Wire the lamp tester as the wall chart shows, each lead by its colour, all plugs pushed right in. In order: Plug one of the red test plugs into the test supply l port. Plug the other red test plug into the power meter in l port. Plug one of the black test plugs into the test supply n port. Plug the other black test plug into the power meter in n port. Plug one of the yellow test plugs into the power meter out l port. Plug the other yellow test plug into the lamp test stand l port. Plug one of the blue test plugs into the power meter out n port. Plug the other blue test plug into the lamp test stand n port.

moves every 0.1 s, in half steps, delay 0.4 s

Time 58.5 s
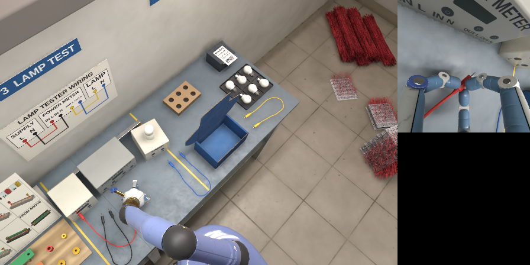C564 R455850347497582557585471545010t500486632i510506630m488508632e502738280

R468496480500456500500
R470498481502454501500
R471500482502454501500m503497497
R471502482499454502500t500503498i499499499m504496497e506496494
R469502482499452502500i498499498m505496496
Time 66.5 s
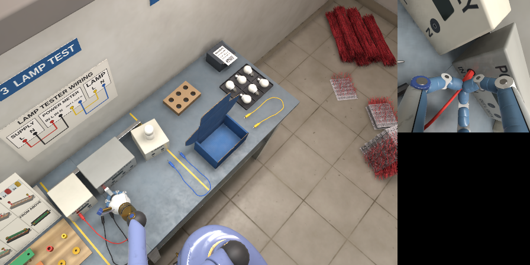C564 R426851344442559557540459582006t500487631i508504629m490505631e482777239

Rt500501500m501500500
hold
hold
R507486485498502499500
R511472469497506498500
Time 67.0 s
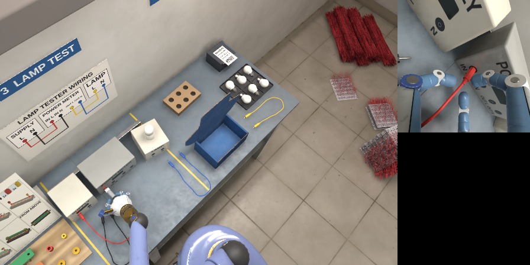C564 R427850342442559557540459582027t500479632i519511632m481511633e483777237

R507468448491520492500i500500501
R500474429483534486500
R487476416478542483500e575340617
R478472408475546484500e550388629
R478478405474544486500e521446594
R480488413476538489500e496486559
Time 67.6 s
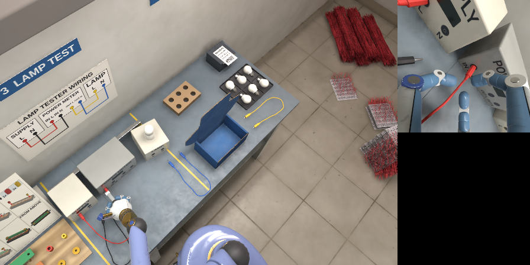C564 R429846333451564559547462580026t500479633i519511633m482511632e495756239

R481504438483526494500e483504534
R484514461491512496500e480510520
R491514480494504498500
hold
R500500500
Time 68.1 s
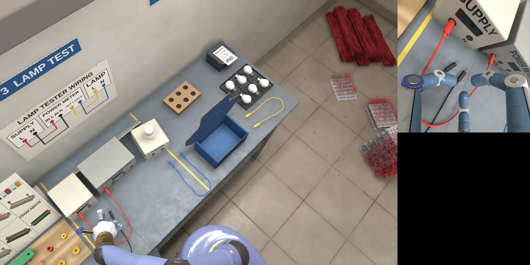C564 R425841310481580557570470564026t500479633i519511633m482511632e499742260

hold
R499500502
R495514511
R491530525e479516522
R489540536
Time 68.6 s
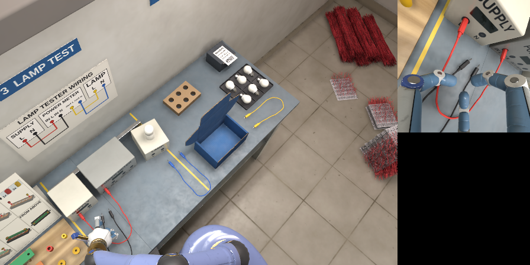C564 R423844306484582555572472563026t500479633i519511633m482511632e498743261

R488544537500498500500
R491542530
R492538523
R496530517
R499522509
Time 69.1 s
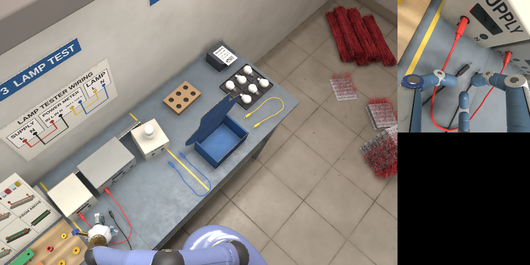C564 R421851312485582555572471563026t500479633i519511633m482511632e492748266

R501512503
hold
hold
Rt500501501i498499500m502499500
Rt500507501i493496500m506496500
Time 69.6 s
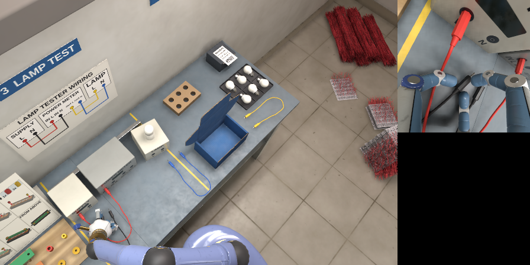C564 R420858316484582555572472564026t500480632i519511633m482511632e488752267

R501506503t500503501i497498500m502498500
Rt500503499i496498497m503497498
R504506505t500505497i494496495m506496496
Rt500506497i492496495m507495495
Ri494497497m506497497
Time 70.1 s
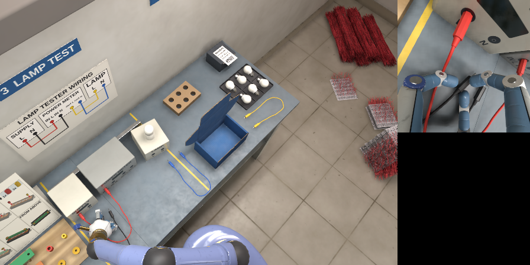C564 R419859316483582554572473564017t500483633i514508633m486509633e488752267

Rm505496497
Rt500506498
Ri499499500
Rt500506497m504495497
R503506502
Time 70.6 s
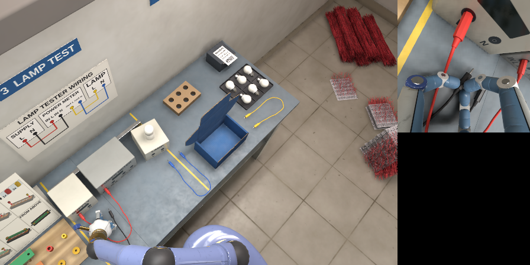C564 R419859316483582554572472564008t500485632i507504628m491508630e488752267

R503504502
R503496502
R505488503
R503478502
R500470500t500507497i498499500m504494497
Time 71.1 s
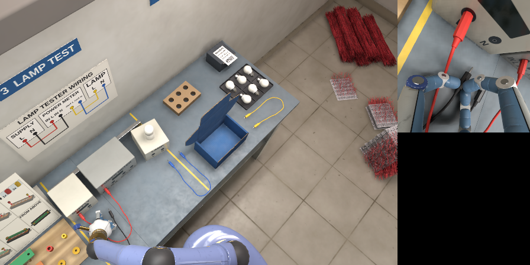C564 R419859316483582554572472564007t500485632i507504628m491508631e488752267

R498464499t500505498i500500502m502495499
R499462497m502495498
R499474497t500505497i500500501
hold
hold
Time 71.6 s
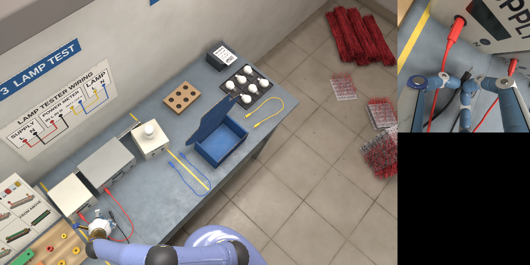C564 R420853317484582555572471564006t500486633i506504628m491509631e491749268

hold
R498500503503486502500
R495498504506472502500e512488489
R495498504506468502500
R495498504505468503500
R499500502503480502500
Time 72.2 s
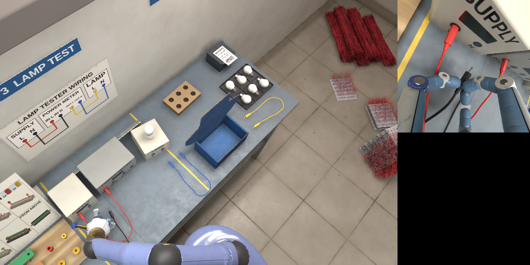C564 R419849317481581555569471566007t500486633i506504629m491509632e492747269

hold
hold
hold
R489500514
R478500526500498500500
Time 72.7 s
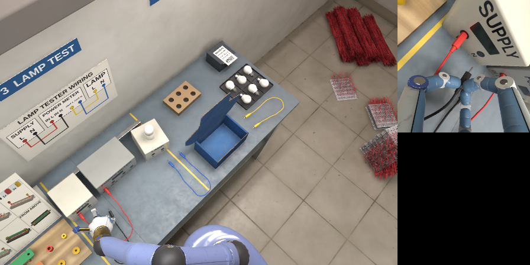C564 R418849317468579553554469578007t500486633i506504629m491509632e495744267

R479502525m503495497
R486500517
R492500509t500506497i499499500
R498500503m504494496
hold
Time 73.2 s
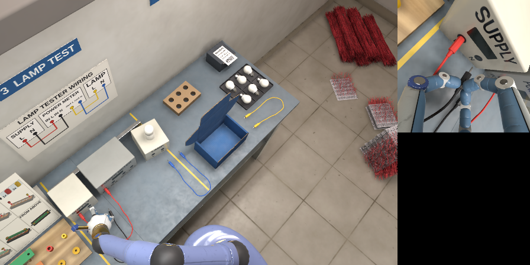C564 R415849321468579552553469579007t500486633i506504629m491509632e493746270

hold
R496500502
R492500505
R494502506
R500504507
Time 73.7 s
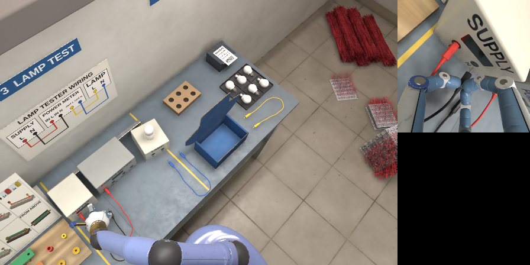C564 R413850322468579552553469579006t500486634i506504629m491509632e492746271

R501504506
R501504506
R500504507
hold
R498500503
